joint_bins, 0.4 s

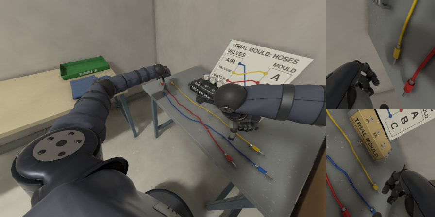R joints 114 10 -108 108 -98 102 -80, 457 -57 139, -16 -38 -91, 96 -27 -5, 23, tips 16 20 107, 17 71 108, 6 44 74, -10 40 66, -21 39 60. L joints 71 52 -73 69 33 -46 -4, 729 495 69, 29 69 -67, -92 39 0, 23, tips 16 -19 107, 17 -71 108, 6 -44 74, -10 -40 66, -21 -39 60. Torso joints 615. Base. Camera 115 47 507, 57 40 -72, 58 -81 0

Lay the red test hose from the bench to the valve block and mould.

116 95 92 104 149 144 142 49 128 126 128 128 128 128 128 128 128 128 128 128 128 128 128 123 126 127 125 122 133 134 48 128 130 128 128 128 128 128 128 128 128 128 128 128 128 128 129 128 128 128
